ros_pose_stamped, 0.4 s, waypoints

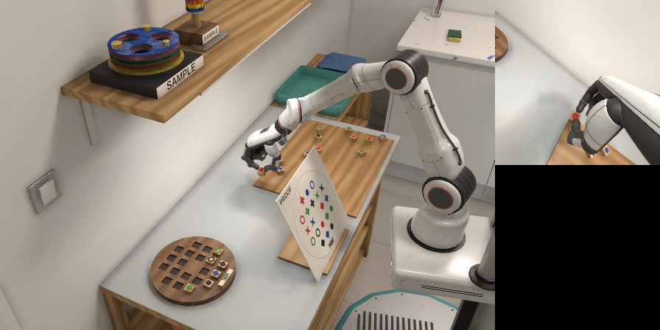R 650 -240 867, -4 2 -100, 98 -18 -4, 9, tips 25 44 155, 25 85 157, 9 63 97, -14 59 86, -31 57 78. Base. Camera 368 1173 1971, 18 -78 -60, -98 -22 -2
pose: {position: {x: 0.6504, y: -0.2399, z: 0.8669}, orientation: {x: -0.768, y: -0.640, z: 0.010, w: 0.020}}
gripper: {position: 0.0086}
thumb: {thumb_x: 0.0245, thumb_y: 0.0440, thumb_z: 0.1546}
index: {index_x: 0.0251, index_y: 0.0851, index_z: 0.1569}
middle: {middle_x: 0.0093, middle_y: 0.0626, middle_z: 0.0970}
ring: {ring_x: -0.0139, ring_y: 0.0588, ring_z: 0.0862}
little: {little_x: -0.0305, little_y: 0.0570, little_z: 0.0782}
base: {forward: 0.0000, left: 0.0000, turn_left: 0.000}

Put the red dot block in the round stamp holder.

pose: {position: {x: 0.7010, y: -0.1119, z: 0.8669}, orientation: {x: -0.604, y: -0.796, z: 0.012, w: 0.028}}
gripper: {position: 0.0000}
thumb: {thumb_x: 0.0251, thumb_y: 0.0475, thumb_z: 0.1533}
index: {index_x: 0.0262, index_y: 0.0817, index_z: 0.1556}
middle: {middle_x: 0.0090, middle_y: 0.0623, middle_z: 0.0976}
ring: {ring_x: -0.0141, ring_y: 0.0584, ring_z: 0.0866}
little: {little_x: -0.0300, little_y: 0.0570, little_z: 0.0786}
base: {forward: 0.0000, left: 0.0001, turn_left: 0.000}
